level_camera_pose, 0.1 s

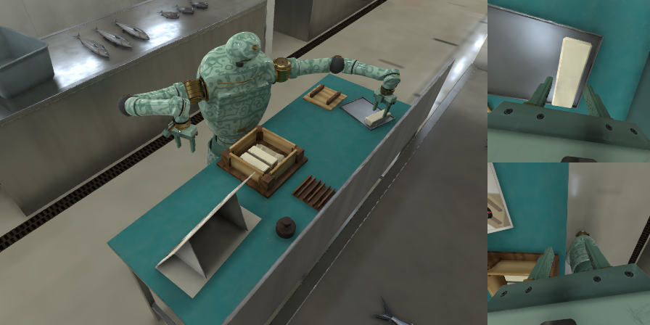R -249 974 1054, 0 100 0, -90 0 43, 60. L 741 1098 1471, 0 100 -3, 51 -2 -86, 60. Base. Camera 1162, 0 71 70, 100 0 0
R438743513500600500410500543060 L685774618500600497551498414060 B500500500

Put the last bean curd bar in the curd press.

L686780618500600497551498414060
